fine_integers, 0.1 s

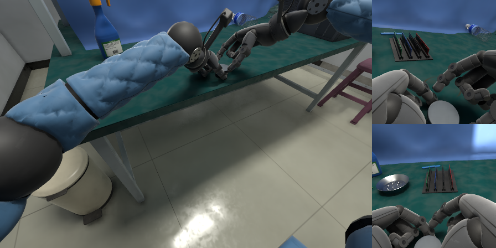R 649 -366 44, 9 63 -77, 97 -24 -9, 37, tips 17 10 124, 27 84 125, 6 44 75, -13 40 67. L 653 -347 13, -17 -71 -68, -98 14 10, 19, tips 16 -22 123, 26 -69 125, 6 -45 63, -14 -42 56. Camera 313 -41 243, 60 -33 -73, -48 -88 0
64948,-36618,4352,-20602,-15532,-6523,3734,1713,996,12371,2692,8392,12539,560,4368,7451,-1310,4022,6659,65290,-34658,1280,16095,-17818,5871,1908,1588,-2154,12324,2554,-6920,12476,560,-4505,6312,-1352,-4240,5648

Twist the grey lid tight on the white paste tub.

65129,-36551,5322,-19903,-17442,-5253,3541,1707,1304,12372,2693,8109,12536,560,4385,7387,-1316,4032,6632,65284,-34664,1130,16101,-17847,5881,415,2252,-5847,10934,2254,-3327,10792,560,-4511,6309,-1341,-4244,5639
